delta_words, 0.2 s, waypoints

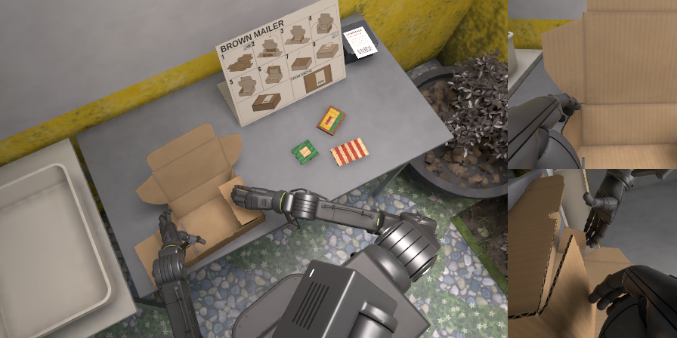R -26 1181 365, -41 74 54, -91 -35 -22, 58, tips 13 4 104, 17 74 105, 3 75 105, -11 75 102, -23 75 92. L -193 1179 273, 47 78 40, 75 -12 -65, 81, tips 13 31 89, 18 -110 90, 4 -112 90, -10 -111 87, -26 -105 69. Base. Camera 2050, 0 93 36, 100 0 0

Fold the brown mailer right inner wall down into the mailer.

R right 3 down 6 away 1 tipright 1 close 16t500500500i502487499m500500500r500500500l500501500 L right 22 down 17 near 27 tipaway 2 cw 3 tipleft 3t500500500i500500500m499503502r500500501l500500500 B500500500
